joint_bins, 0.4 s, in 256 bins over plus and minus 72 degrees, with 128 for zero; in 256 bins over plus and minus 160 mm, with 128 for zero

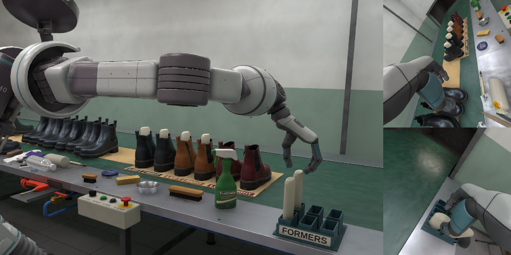R joints 141 86 -120 96 58 -79 94, 639 -731 949, 6 9 -99, 22 -97 -8, 41, tips 21 28 153, 30 89 154, 6 89 154. L joints 117 116 -81 128 108 -57 -44, 444 539 1061, 20 17 -96, -67 74 -1, 60, tips 21 -17 153, 30 -98 155, 6 -98 154. Torso joints 423. Base. Camera -403 -1236 1253, 71 68 -16, 69 -72 1

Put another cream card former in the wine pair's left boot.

123 127 127 127 126 133 133 61 128 133 127 128 124 127 128 125 128 128 128 128 128 128 128 128 129 128 128 128 128 128 128 128 128 128 128 128 128 128
